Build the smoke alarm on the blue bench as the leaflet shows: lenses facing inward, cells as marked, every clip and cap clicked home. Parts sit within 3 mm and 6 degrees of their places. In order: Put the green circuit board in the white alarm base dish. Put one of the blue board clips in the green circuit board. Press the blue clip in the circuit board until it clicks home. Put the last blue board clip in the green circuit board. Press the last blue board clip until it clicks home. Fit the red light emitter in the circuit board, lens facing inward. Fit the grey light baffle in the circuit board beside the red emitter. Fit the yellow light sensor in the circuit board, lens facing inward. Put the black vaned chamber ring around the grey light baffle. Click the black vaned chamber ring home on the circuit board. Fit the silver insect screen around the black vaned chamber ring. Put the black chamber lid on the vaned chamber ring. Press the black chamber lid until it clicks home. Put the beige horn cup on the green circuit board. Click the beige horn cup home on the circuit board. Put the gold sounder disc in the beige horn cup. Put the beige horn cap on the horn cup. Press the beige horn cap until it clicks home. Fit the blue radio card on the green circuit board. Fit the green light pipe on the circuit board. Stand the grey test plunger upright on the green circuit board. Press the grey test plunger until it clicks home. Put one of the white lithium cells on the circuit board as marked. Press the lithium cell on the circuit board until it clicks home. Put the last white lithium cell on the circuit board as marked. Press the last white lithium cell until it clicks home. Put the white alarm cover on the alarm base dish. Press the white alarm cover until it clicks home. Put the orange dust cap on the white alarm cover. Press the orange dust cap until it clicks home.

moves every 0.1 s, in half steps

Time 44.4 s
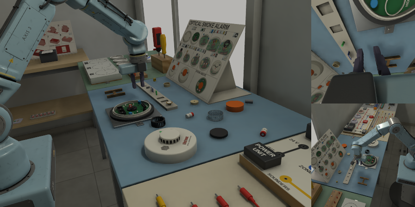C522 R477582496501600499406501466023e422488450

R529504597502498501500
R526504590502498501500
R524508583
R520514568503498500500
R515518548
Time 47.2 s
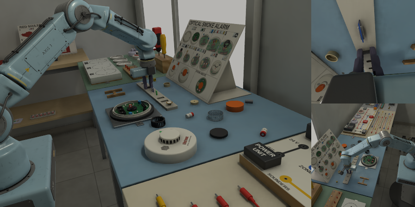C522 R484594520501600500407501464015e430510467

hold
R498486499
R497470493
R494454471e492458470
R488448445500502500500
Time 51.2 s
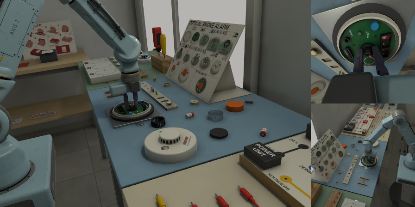C522 R470590461501600501405501467021e421479435

R502476501
R502456501
R500442500
R501442498
R500458500
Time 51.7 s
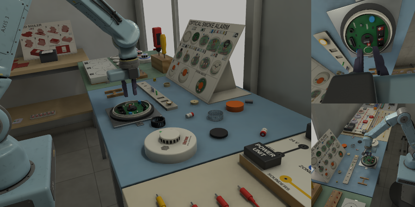C522 R471578461501600501405501467021e416475430

R500480500
R500492500
hold
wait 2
B500504500
B500516500
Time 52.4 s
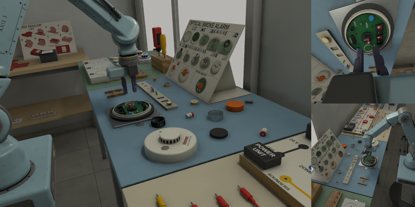C522 R470576461501600501405501467021e414474430

B500531500
B500544500
B500551499
B500551499
B500542500
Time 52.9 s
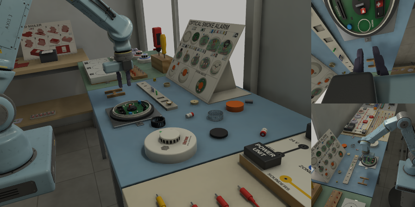C522 R464576480501600501405501468021e407474451

R501500498 B500527500
B500512500
hold
hold
hold
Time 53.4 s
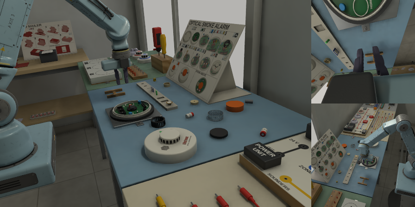C522 R461576489501600501405501468021e405474458

hold
hold
R507502515500476500500
R513504529500450500497
R516506539500436500500
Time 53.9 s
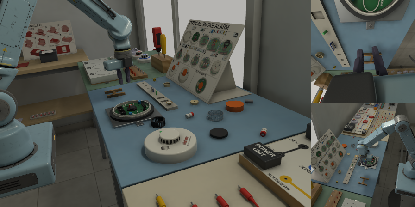C522 R463577494501600501416501446018e407475459

R516504543500430500500
R519504543500428500500
R519506543502428501500
R520506544502426501500
R519506546500426500500
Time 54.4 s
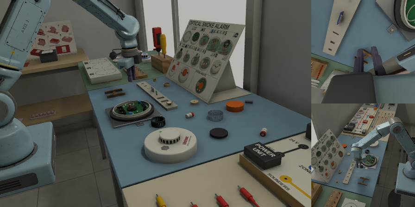C522 R468578505500600501469501405018e415481462

R519504543500428500500
R517504544500428500500
R519506543500426500500
R517506544500426500500
R520506544500426500500
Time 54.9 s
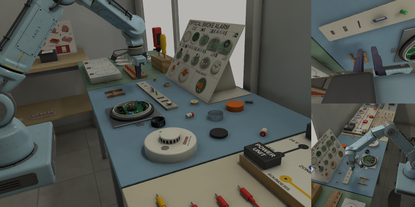C522 R473579518499600499537500407018e423488466

R519504543501428498500
R519504543501428498500
R517506544500426500500
R520508544500428500500
R520506544500428500500
